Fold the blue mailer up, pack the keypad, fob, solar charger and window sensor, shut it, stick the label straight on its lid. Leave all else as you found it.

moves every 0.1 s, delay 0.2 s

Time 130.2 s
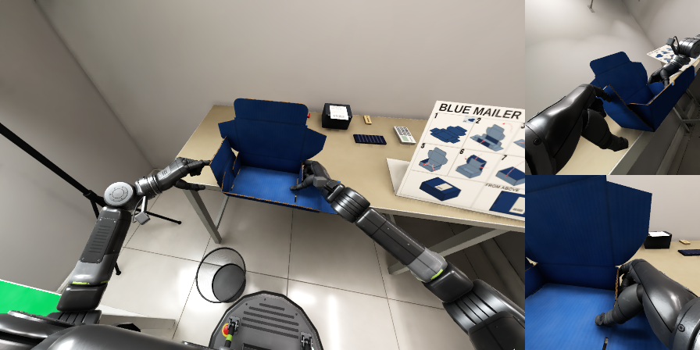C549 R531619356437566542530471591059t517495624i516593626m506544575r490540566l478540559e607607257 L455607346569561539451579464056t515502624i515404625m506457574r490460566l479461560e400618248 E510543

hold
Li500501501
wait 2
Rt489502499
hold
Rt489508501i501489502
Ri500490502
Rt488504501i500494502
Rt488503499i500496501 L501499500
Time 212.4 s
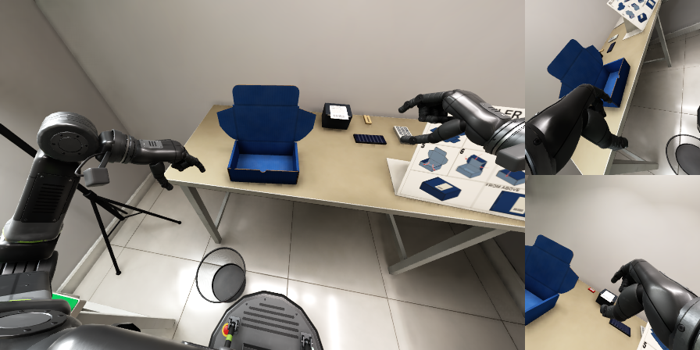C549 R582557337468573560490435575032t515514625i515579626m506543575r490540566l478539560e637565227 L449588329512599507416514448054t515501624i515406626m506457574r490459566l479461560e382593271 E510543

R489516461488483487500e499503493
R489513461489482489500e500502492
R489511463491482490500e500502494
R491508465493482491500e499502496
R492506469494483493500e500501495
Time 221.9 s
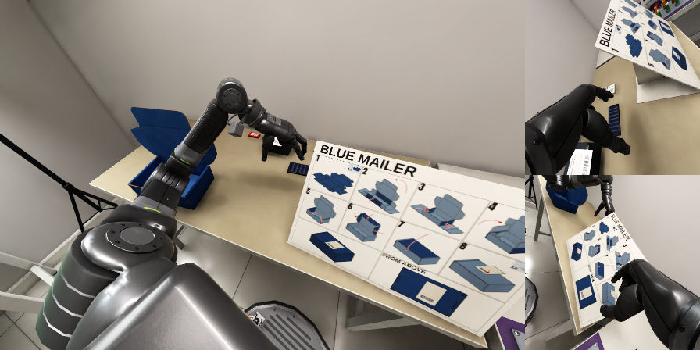C546 R593573255491598520463478590032t515514625i515579626m506543575r490540566l478539560e614567156 L514586356509599505401509509096t515510624i524398626m506396625r490459566l479461560e431589335 E538542

L542509518505508501500t500488503i500499500m500505501r500500499l500500498
L544514514505507500500t500498500i500498499m500502500r500501500l501500500
L543515513504507499500t500500499m500503500l501500500
L544515513504507500500r500500501l500500501
L544515513504507500500i501497498m500502500
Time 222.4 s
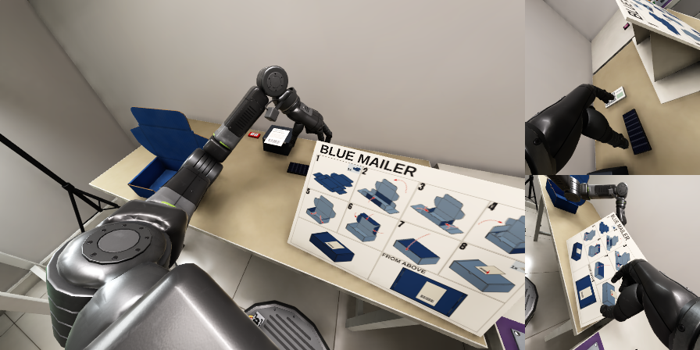C546 R593573255491598520463478590032t515514625i515579626m506543575r490540566l478539560e614567156 L535589369507599512404503526085t515502626i523402627m506401626r490460565l479461559e454584342 E538542

L543516510504506499500t500499499i501496498
L543517507503504499500i501496498
L544519503t500492501i500496499m500504500r500500499l500500499
L544520499t500499500i500493498m500501500r499500500l501500500
L543520498501500499500t500501500i500496498
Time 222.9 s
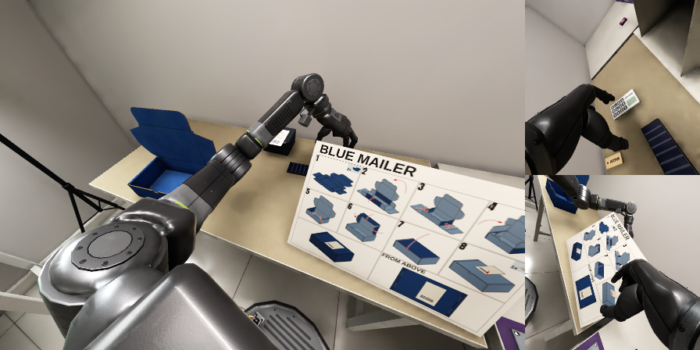C546 R593573255491598520463478590032t515514625i515579626m506543575r490540566l478539560e614567156 L556597375508598516407501537084t515503624i523405627m506403625r490460566l479461560e476581341 E538542

L540519498
L525512498i500499499
Li500497498
L499499500501500499500
Lt500497500i501493498m500502500
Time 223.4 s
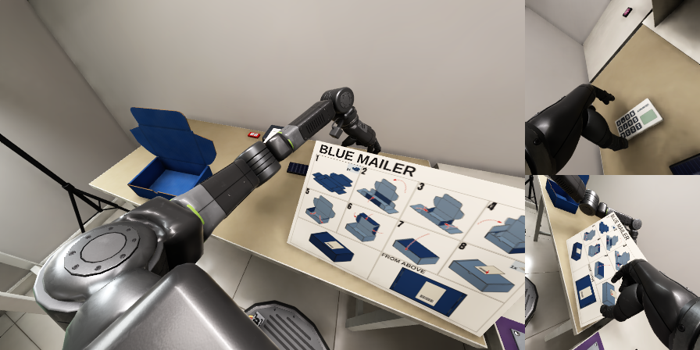C546 R593573255491597520463478590032t515514625i515579626m506543575r490540566l478539560e614567156 L579608375508598516407501538082t515501624i523404627m506405625r490460566l479461560e493577336 E538542

L499501500t501487501i500497499m500506500r500500498l500500498
L499510498t501477501i500504501m500511500r500500497l500500497
L498519496500501500500t500504500i500498499m500498500r501500500l500500501
L497524496500502500500i501495498r500500502l500500502
L497523497i501494498r500500502l500500502
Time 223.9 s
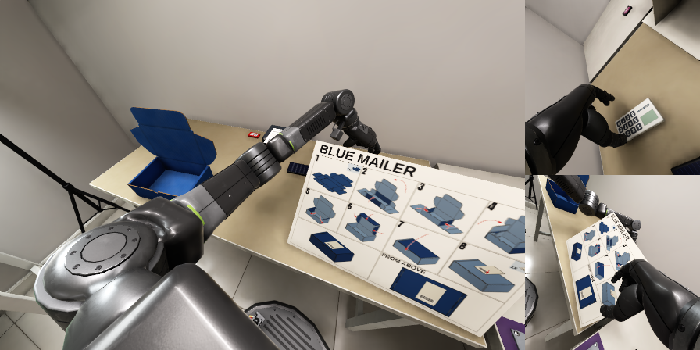C546 R593573255491597520463478590032t515514625i515579626m506543575r490540566l478539560e614567156 L580609375508598517408501538067t515490625i523406628m506411625r490460564l479461558e493578335 E538542

L498518498t500506499i501495498
L499512499i500495498
L499511499
L498510499t500491501i500496499m500504500r500500499l501500499
L498506500t501480501i500502501m500510500r500500497l501500497
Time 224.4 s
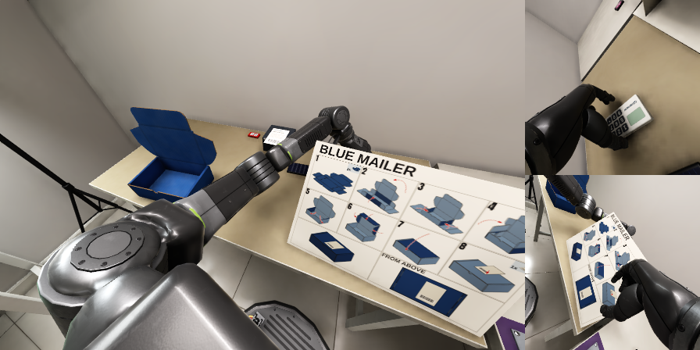C546 R593573255491597520463478590032t515514625i515579626m506543575r490540566l478539560e614567156 L579621373508598517408501540081t515502625i523405627m506405625r490460566l478461560e492583334 E538542

Lt501471499i500508501m500514499
Lt501479499i500507501r500500497l501500497
Lt500513498i501492497m500493500r500500503l500500502
Lt499517499i501494497r500500503
Li501495498
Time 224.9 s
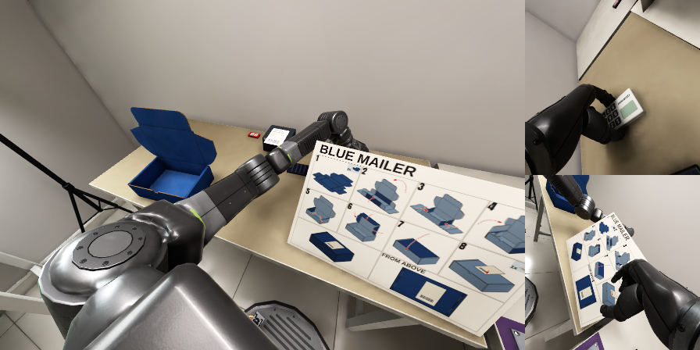C546 R593573255491597520463478590032t515514625i515579626m506543575r490540566l478539560e614567157 L579623373509598517408501540056t516482625i523409628m506414625r490460563l479461557e492585333 E538542

Li500503499
L499498500t500496500i500501500m500502500
Lt501483500i499506501m500508500r500500498l500500499
Lt502469498i499512502m500515499r500500497l500500497
Lt502467495i499517501m500517498r500500497l501500497
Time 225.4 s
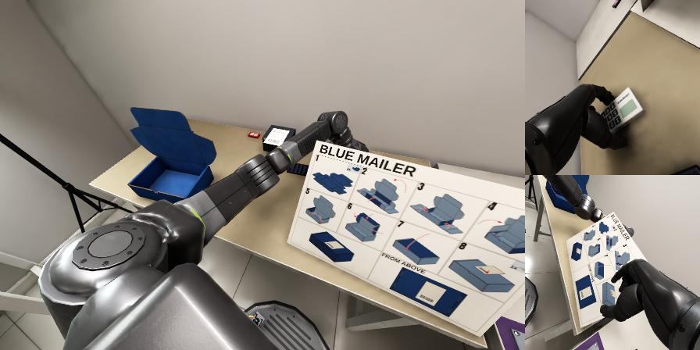C546 R593573255491597520463478590032t515514625i515579626m506543575r490540566l478539560e614567156 L579624373508598517408501540074t515496625i524405625m506409625r490460566l479461559e492585333 E538542

Lt499509500i501499499m500498500r500500502l500500501
Lt499513500i501501499m500499500r500500502l500500502
Lt498514500i501501499r500500502
Lt499507499i501503499r500500501l500500501
Lt500499500i500502500m500503500
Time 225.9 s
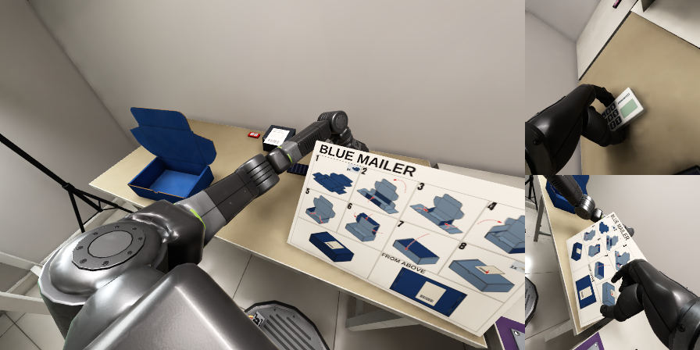C546 R593573255491597520463478590032t515514625i515579626m506543575r490540566l478539560e614567156 L579624373509598517408501540061t515488625i523411626m506413625r490460565l478461559e492585333 E538542

Lt500499500i500501500m500501500
Lt501491500i499504500m500505499r500499499l501500499
Lt501481499i499509500m500509499r500500497l501500497
Lt502472496i499514499m500513497r500500497
Lt500504500i500501500m500499501r500500501l500500501
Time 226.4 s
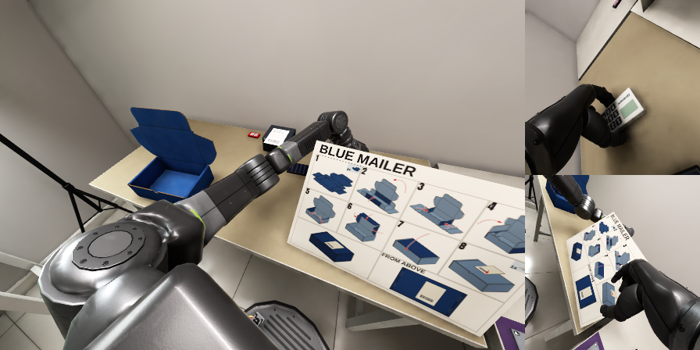C546 R593573255491597520463478590032t515514625i515579626m506543575r490540566l478539560e614567157 L579624373509598517408501540063t515492625i524413625m506414625r490460566l478461559e492585333 E538542

Lt499503500i500503500m500502501r500500502l500500502
Lt499504500
Lt500494499i500504500m500503499
Lt502475496i500511499m500510497r500499498l500500499
Lt503460490i499518498m500517496r500500497l500500497
Lt503460488i499520497m500519495l501500497
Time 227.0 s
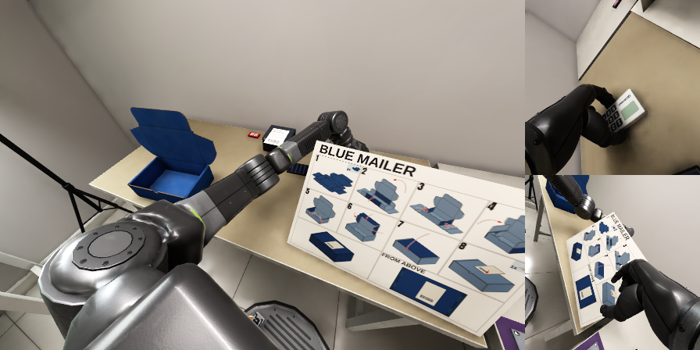C546 R593573255491597520463478590032t515514625i515579626m506543575r490540566l478539560e614567157 L579624373509598517408501540056t515488624i523417625m506418626r490460565l479461559e492585333 E538542

Lt503463489i498521497r500500497
L499496500t502468492i499519498m499517496r500500497l501499498
L499490500t502473494i499515498m499515497l500499498
L499480500t501479496i499512499m499511498r500500497l500500498
L499471499t501485498i499509500m500508499l500500498
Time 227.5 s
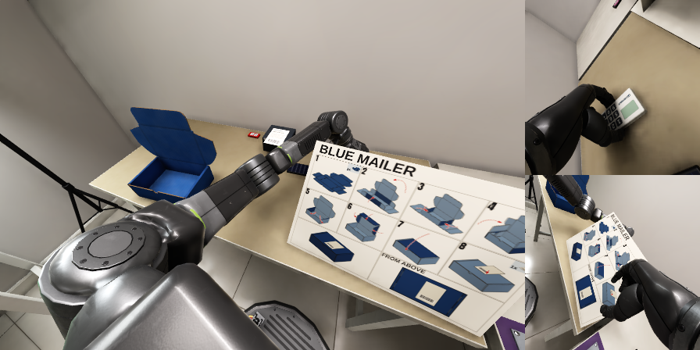C546 R593573255491597520463478590032t515514625i515579626m506543575r490540566l478539560e614567156 L579623373508598517408501540052t516485624i524417625m507418625r490460561l479461555e492585333 E538542

L499466499t500489498i499507499m500506499r500499497l500499498
L499469499t500491499i500506500l500499498
L499480500t501489498
Lt501482497i499509499m500509498r499499499l500499499
L499498500t502475496i499513499m500512498
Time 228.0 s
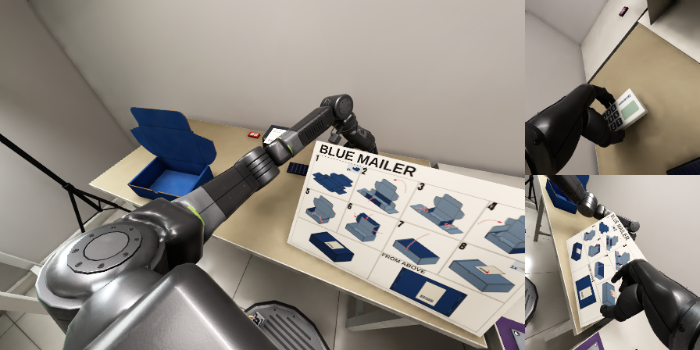C546 R593573255491597520463478590032t515514625i515579626m506543575r490540566l478539560e614567156 L579610373509598517408501540054t515486624i524418625m506418625r491459557l479459552e492579335 E538542

Lt502473494i499514498m499513497r499498499
Lt502473495
Lt502475495i499513498
L498499500t502476496i499512499m500511498
L497499500t502477496i499511499m500510498
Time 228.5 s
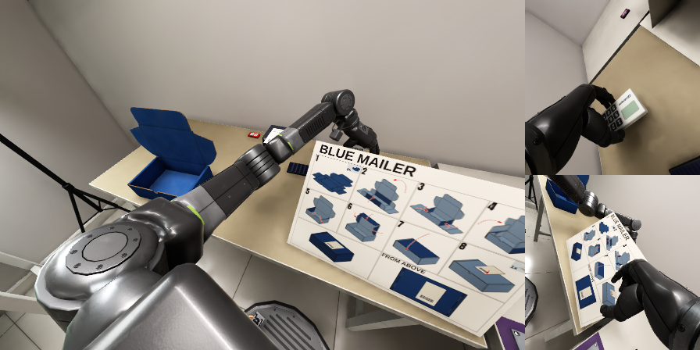C546 R593573255491597520463478590032t515514625i515579626m506543575r490540566l478539560e614567156 L579608373508598517408501540052t515486624i524418625m506419625r490457556l478458551e493578335 E538542

Lt502479496i499510499m500509498
Lt501480497m500509499
Lt501481497i499510499
hold
L489494501
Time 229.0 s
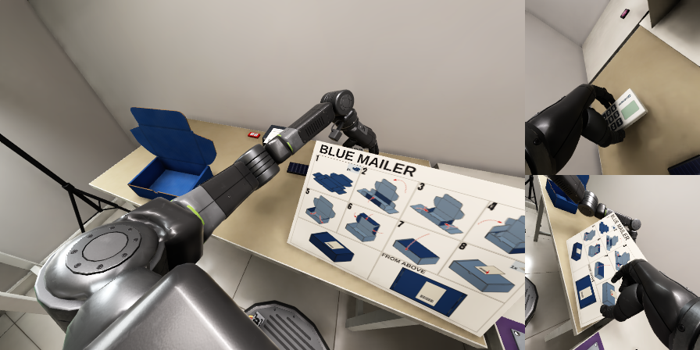C546 R593573255491597520463478590032t515514625i515579626m506543575r490540566l478539560e614567156 L579608373508598517408501540053t516486624i523418625m506419625r490457556l478458551e492579335 E538542

L471485503
L457479505500499500500
L453478505499498500500
L454479502499497500500
L455481497500496500500e460504507
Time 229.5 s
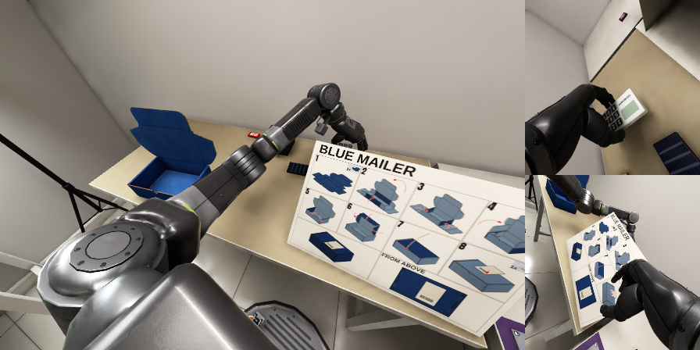C546 R593573255491597520463478590032t515514625i515579626m506543575r490540566l478539560e614567156 L566602375508598518408501539053t516486624i523418625m506419625r490457556l478458551e483581338 E538542

L454483492500495500500
L454484489499494500500
L454486487499494501500
L453485487499493501500
L453485486499493500500
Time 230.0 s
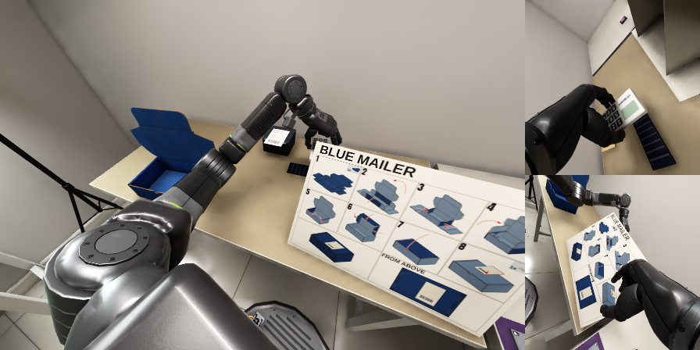C546 R593574255491597520463478590032t515514625i515579626m506543575r490540566l478539560e614568156 L542593372507598518405501530053t516486624i523418625m506419625r490457556l478458551e462585342 E538542

L454485486499493500500
L458490480499490500500
L463495471499486500500
L467500464500483501500
L469501461500482501500
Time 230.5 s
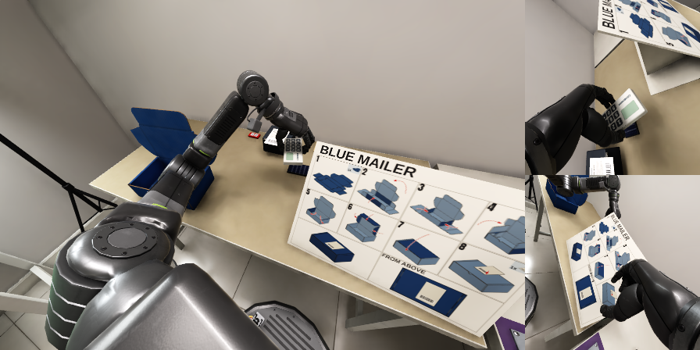C546 R593574255491597520463478590032t515514625i515579626m506543575r490540566l478539560e614568156 L519588363504598519401502515053t516486624i523418625m506419625r490457556l478458551e439586339 E538542

L469501461499483500500
L469501462499483500500e463495483
L476500471499486500500
L489500486
hold
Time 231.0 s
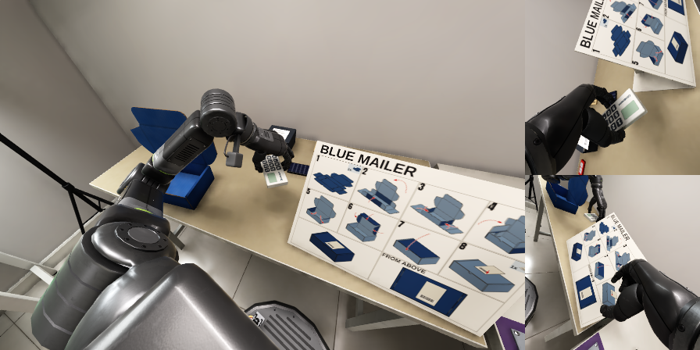C546 R593573255491597520463478590032t515514625i515579626m506543575r490540566l478539560e615567157 L502588343498598520401502483053t516486624i523418625m506419625r490457556l478458551e417585330 E538542

hold
hold
hold
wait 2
L501499501
hold
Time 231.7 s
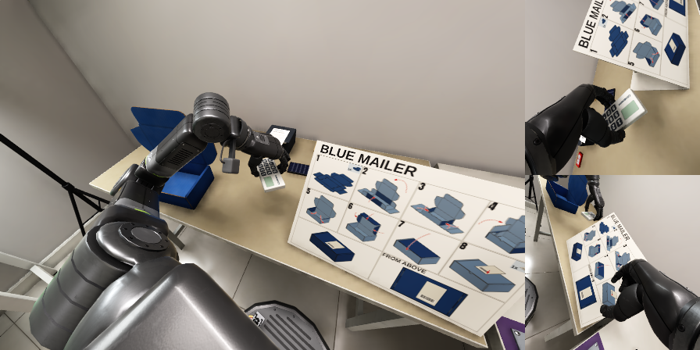C546 R593573255491598520463478590032t515514625i515579626m506543575r490540566l478539560e615567157 L500588341497598519402501480053t516486624i523418625m506419625r490457556l478458551e414584328 E538542

hold
hold
B499504504
B494514516
B488527532
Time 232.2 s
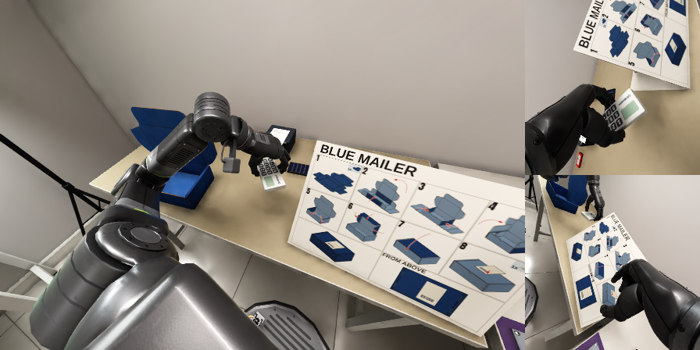C546 R593573255491597520463478590032t515514625i515579626m506543575r490540566l478539560e614567156 L501588341497598519402501480053t516486624i523418625m506419625r490457556l478458551e414584329 E538542

B483539546
B479547555
L496500500 B477551560
B478550559
Li500509499 B481543552
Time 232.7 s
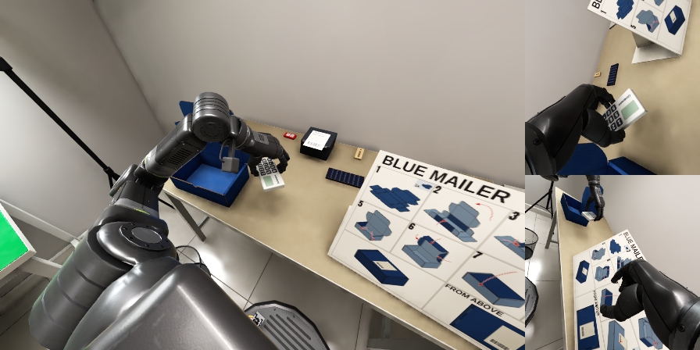C546 R592573255491598520463478590032t515514625i515579626m506543575r490540566l478539560e614567157 L500588342497598518402501480053t516486624i523418625m506419625r490457556l478458551e413584328 E538542

B486532539
B492519523
hold
hold
hold
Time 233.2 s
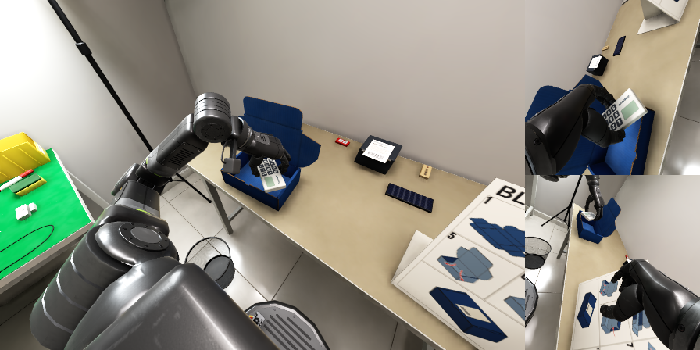C546 R594573255492598520463478590032t515514625i515579626m506543575r490540566l478539560e616568156 L502588341498598519402502480053t516486624i524418625m507418625r490457556l478458551e417584328 E538542

hold
hold
hold
hold
hold
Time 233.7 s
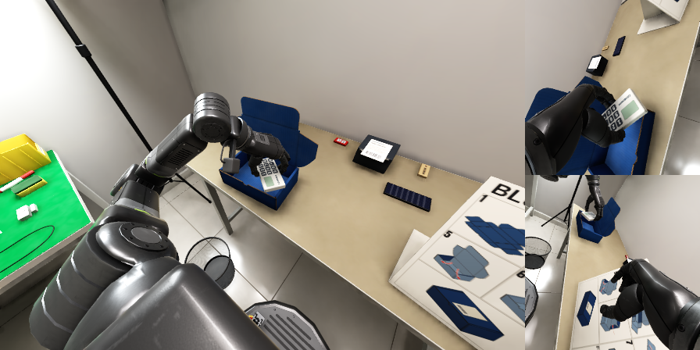C546 R593573255491598520463478590032t515514625i515579626m506543575r490540566l478539560e615567157 L501588341497598519402501480053t516486624i524418625m507418625r490457556l478458551e414584328 E538542

L493503510500492500500
L485506521500485500500
L482508525500482500500
L482508525500482500500
L483508525501482501500
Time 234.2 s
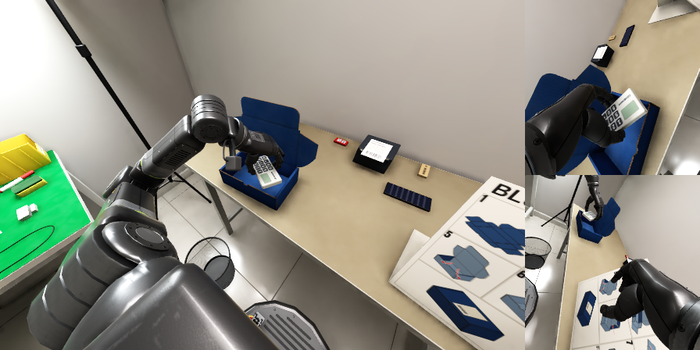C546 R593573255491597520463478590032t515514625i515579626m506543575r490540566l478539560e614567157 L496590347495598518406501466053t516486624i524418625m507418625r490457556l478458551e411584326 E538542

L483507525501482501500
L483507525500482500500e496504494
L485509524500483500500e499505496
L493518523501488501500e502508497
L502527522501493501500
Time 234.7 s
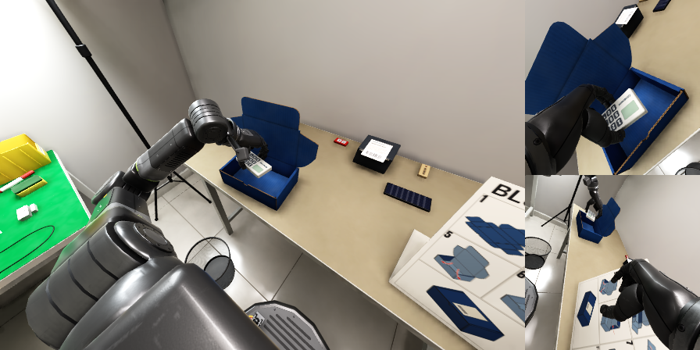C546 R593573255491597520463478590032t515514625i515579626m506543575r490540566l478539560e615567157 L487595361489598515423501436053t516486624i524418625m507418625r490457556l478458551e407584322 E538542

L504532514500497500500
L502533504
L500533499
L500532499
L500524500
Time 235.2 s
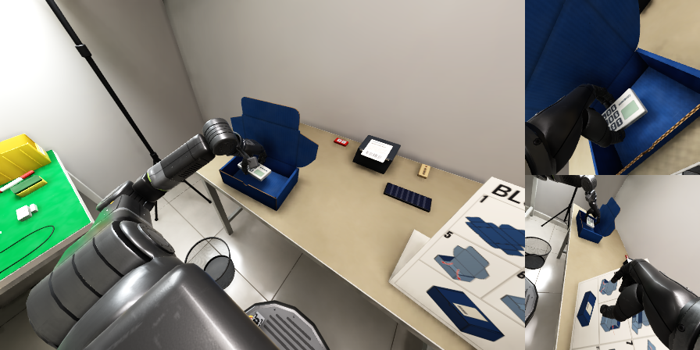C546 R593573255491598520463478590032t515514625i515579626m506543575r490540566l478539560e614567156 L487611368487598514429501429053t516486624i524418625m507418625r490457556l478458551e407590319 E538542

L501516500
L501510500
L500508499t501486499i499507500m499507499
L500504500t500495500i500502500m500502500
Lt500501500i500499500m500499500
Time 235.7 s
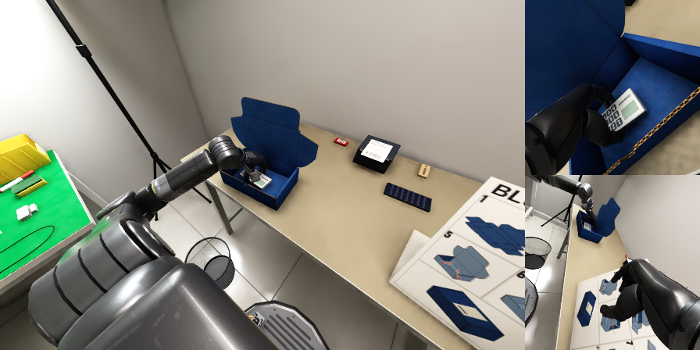C546 R593573255491598520463478590032t515514625i515579626m506543575r490540566l478539560e615567157 L487621368487598514429501429053t516486624i524418625m507418625r490457556l478458551e407595314 E538542

Lt500501500i500499500m500499500
Lt500501500i500498500m500498500
Lt500502500i500498500m500498500
Lt500503500i500497500m500497500
Lt500506500i500496500m500496500r500501502l500500502
Lt499504500i500498500r500502506l500501503
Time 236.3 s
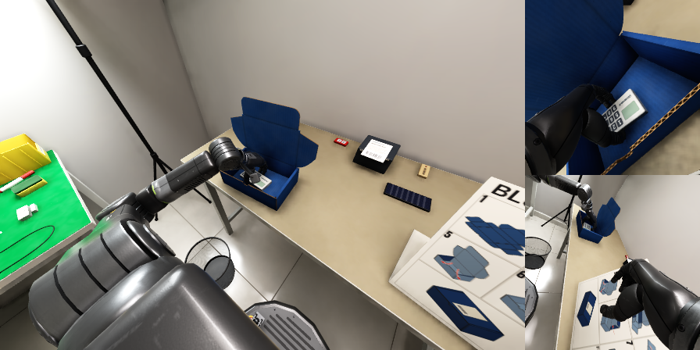C546 R593573255491598520463478590032t515514625i515579626m506543575r490540566l478539560e615567157 L487622368487598514429501429058t516489625i524415625m506416626r490457556l478458551e406596314 E538542

Lr500501504l501503504
Lt499503500i500498500m500497500l501502505
Lt500503500i500497500r500502503l500500503
Lr500502504l500500503
hold
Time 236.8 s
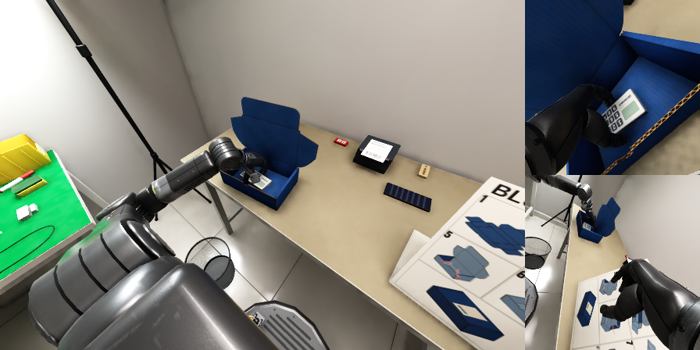C546 R593573255491598520463478590032t515514625i515579626m506543575r490540566l478539560e615567157 L487622368487598514429501429069t515495625i524411625m506411626r490459561l479461556e406596314 E538542

L500499500
L500494500r500499501l501500501
L500487500r500499501
L500475500r500499501
L501465500
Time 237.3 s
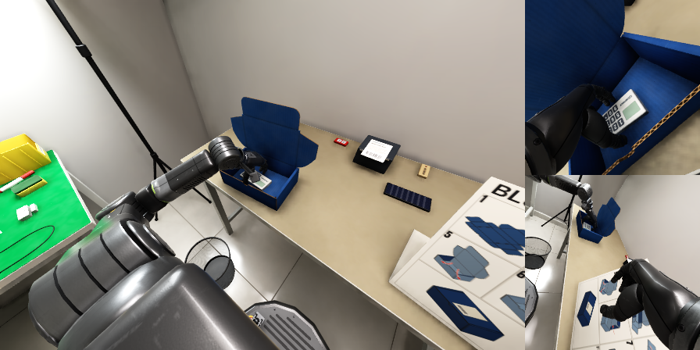C546 R593573255491598520463478590032t515514625i515579626m506543575r490540566l478539560e615567157 L487621368487598514429501429072t515496625i524410625m507410626r490460565l479461559e406595314 E538542

L501459500r500500501
L500461500
L500475500
hold
hold
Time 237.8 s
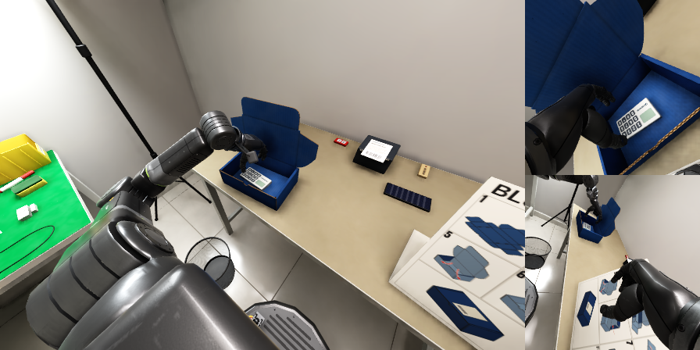C546 R593573255491598520463478590032t515514625i515579626m506543575r490540566l478539560e615567157 L487602368487598515429501429072t515496625i524410625m507410626r490460566l479461559e408588321 E538542

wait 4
L501500500
hold
hold
hold
L514492485500500497500
L528485470499499494500
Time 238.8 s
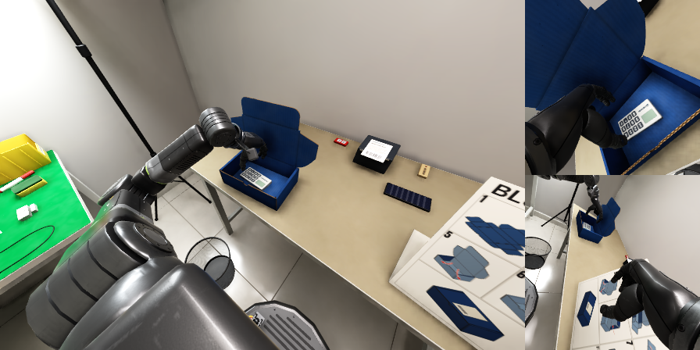C546 R593573255491598520463478590032t515514625i515579626m506543575r490540566l478539560e615567157 L487602368487598514429501429072t515496625i524410625m507410626r490460566l479461559e408587322 E538542

L534484465499499493500
L535486465499500492500
L538492466499501493500
L540497469499501494500
L542499471499501494500
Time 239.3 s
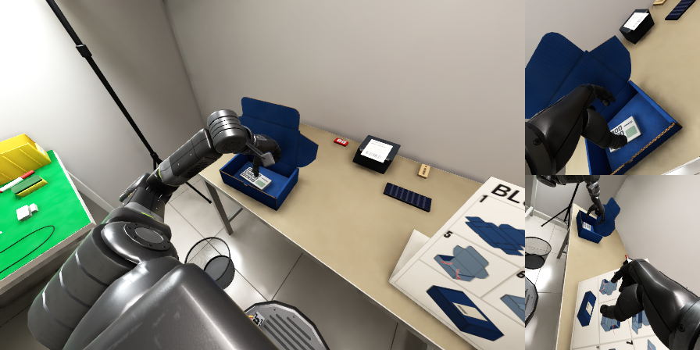C546 R593573255491598520463478590032t515514625i515579626m506543575r490540566l478539560e615567157 L499597356496599513430506429072t515496625i524410625m506410626r490460566l479461559e419592327 E538542

L543500473499501494500
L545501478499501495500
L547502483499500497500
L549502485498499498500
L549502486497499498500
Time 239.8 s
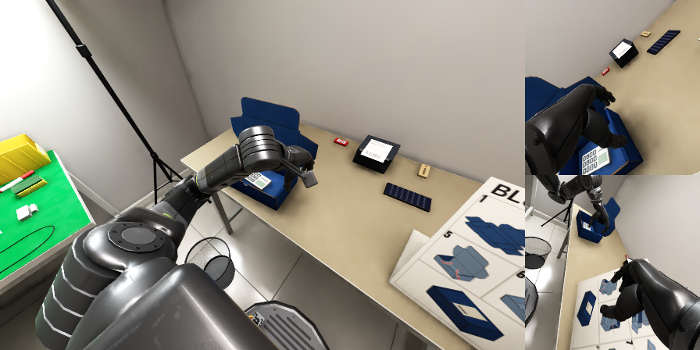C546 R593573255491598520463478590032t515514625i515579626m506543575r490540566l478539560e614567157 L524596339508599512430514430072t515496625i524410625m506410626r490460566l479461559e443600332 E538542

L548502489497499497500
L547502495498498497500
L545503508497497498500
L544504521496497499500
L543504528495496499500
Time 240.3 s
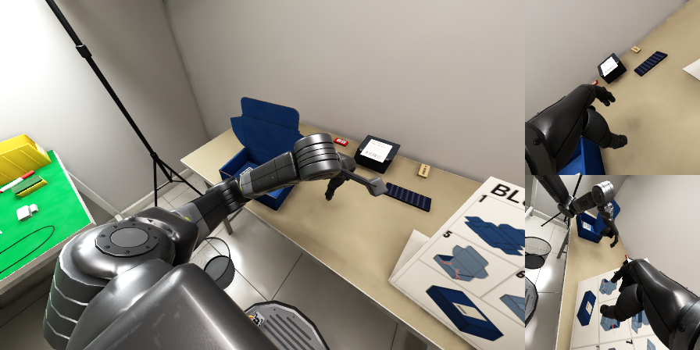C546 R593573255491598520463478590032t515514625i515579626m506543575r490540566l478539560e614567157 L548597332511599507432513428072t515496625i524410625m506410626r490460566l479461559e471602330 E538542

L543505528495496499500
L545505525495497499500e528482501
L545505521496497499500e528476503
L547504518496498499500e533477498
L548505513496499499500t500502500i500498500m500498500e537479490
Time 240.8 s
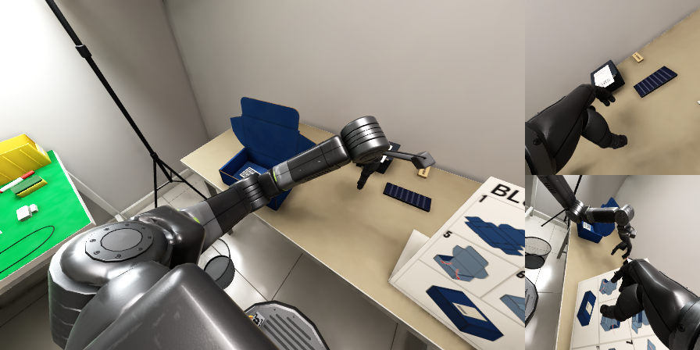C546 R593573255491598520463478590032t515514625i515579626m506543575r490540566l478539560e614567157 L576600344511599499437506422072t515496625i524410625m506410626r490460566l479461559e488596329 E538542

L548509505497499499500e538481484
L547512496t500504500i500497500m500496500e535479484
L546516490499500499500t500504500i500497500m500496500e532474485
L542515489e530472485
L524508494500500498500e518482490
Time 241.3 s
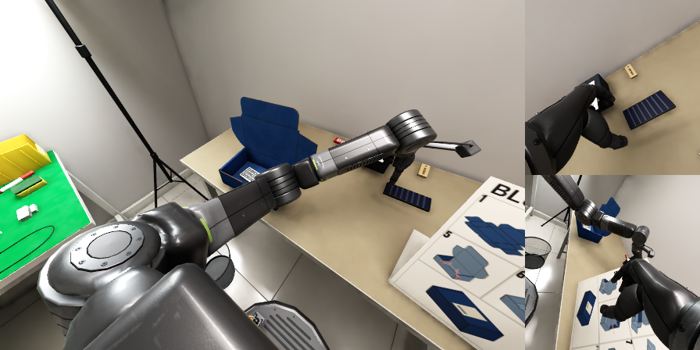C546 R593573255491598520463478590032t515514625i515579626m506543575r490540566l478539560e614567157 L602605348510599493439501421076t515499625i524407625m507408626r490460566l479461559e507583324 E538542

L507502498
L499499501
hold
hold
hold
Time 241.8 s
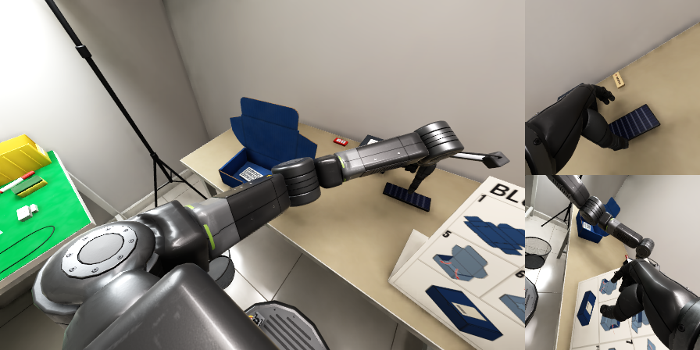C546 R593573255491598520463478590032t515514625i515579626m506543575r490540566l478539560e614567157 L614609345511599492439501421082t515502625i524405625m507405626r490460566l479461559e515575319 E538542

hold
L498498500
L497498500
hold
hold
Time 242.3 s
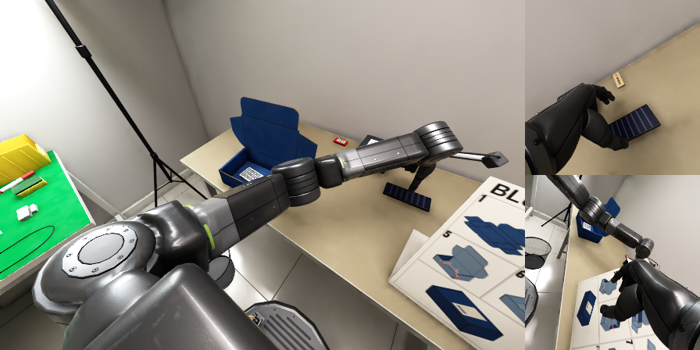C546 R593573255491597520463478590032t515514625i515579626m506543575r490540566l478539560e614567157 L614609345512599492439501421082t515502625i524405625m507405626r490460566l479461559e515575319 E538542

hold
L500508496e500501500
L501518493e500502500
L501522493500499500500e500502499
L501520493e501501498
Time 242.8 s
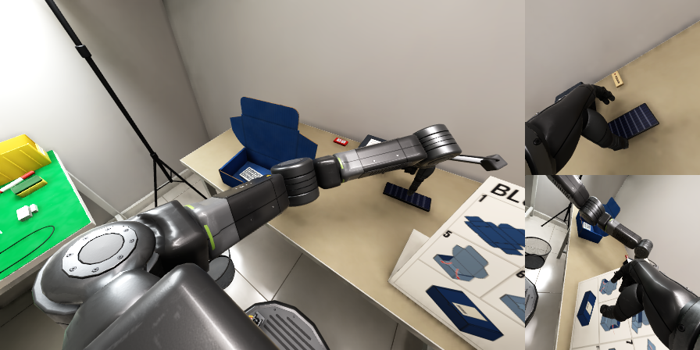C546 R593573255491597520463478590032t515514625i515579626m506543575r490540566l478539560e614567157 L614612343511599492439501421082t515502625i524405625m507405626r490460566l479461559e515575320 E538542

L500516496e501501499
L499512498e500501499
L498510500e500501500
L498509500e500500499
L498506500e501500499
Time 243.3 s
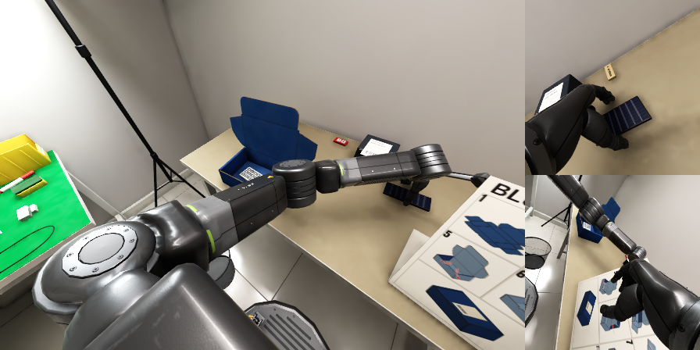C546 R593573255491597520463478590032t515514625i515579626m506543575r490540566l478539560e614567157 L615622341512599492439501421082t515502625i524405625m507405626r490460566l479461559e515577320 E538542

hold
hold
Lt500499500i500502500m500503500
Lt500497500m500502500
Lt500485501i499508501m500508500r500499498l500500499
Lt501471499i499514500m499515499r500500497l500500497
